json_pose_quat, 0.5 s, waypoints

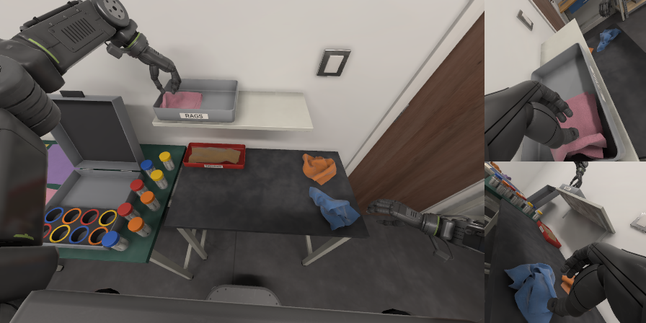R 398 -442 107, 28 41 -87, 48 72 50, 40, tips 13 13 105, 17 66 105, 3 66 105, -11 66 102, -23 68 92. L 641 267 414, -4 10 -99, -34 93 11, 17, tips 12 -25 105, 18 -54 105, 4 -54 105, -11 -54 102, -23 -56 92. Base. Camera 130 4 710, 63 4 -78, 6 -100 0
{"right": {"position": [0.398, -0.442, 0.107], "rotation": [0.077, 0.281, 0.924, 0.247], "gripper": 0.040, "thumb": [0.013, 0.013, 0.105], "index": [0.017, 0.066, 0.105], "middle": [0.003, 0.066, 0.105], "ring": [-0.011, 0.066, 0.102], "little": [-0.023, 0.068, 0.092]}, "left": {"position": [0.641, 0.267, 0.414], "rotation": [0.011, 0.173, -0.983, -0.054], "gripper": 0.017, "thumb": [0.012, -0.025, 0.105], "index": [0.018, -0.054, 0.105], "middle": [0.004, -0.054, 0.105], "ring": [-0.011, -0.054, 0.102], "little": [-0.023, -0.056, 0.092]}, "base": [0.000, 0.000, 0.000]}

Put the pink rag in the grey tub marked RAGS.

{"right": {"position": [0.398, -0.443, 0.106], "middle": [0.003, 0.065, 0.105], "ring": [-0.011, 0.065, 0.102], "little": [-0.023, 0.067, 0.092]}, "left": {"position": [0.647, 0.239, 0.414], "rotation": [0.015, 0.172, -0.981, -0.085], "gripper": 0.022, "thumb": [0.012, -0.022, 0.105], "index": [0.018, -0.056, 0.105], "middle": [0.004, -0.056, 0.105], "ring": [-0.011, -0.058, 0.102], "little": [-0.023, -0.058, 0.092]}}
